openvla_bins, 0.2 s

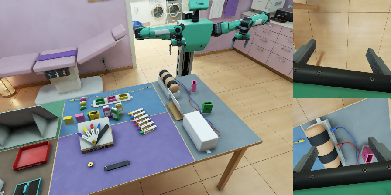R 269 -394 1428, 5 74 67, 99 -12 5, 110. L 822 -455 1461, 4 74 67, 99 -10 5, 110. Base. Camera 1732, -5 -77 -63

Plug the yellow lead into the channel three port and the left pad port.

128 128 128 128 128 128 255 128 128 128 128 128 128 254 128 104 129
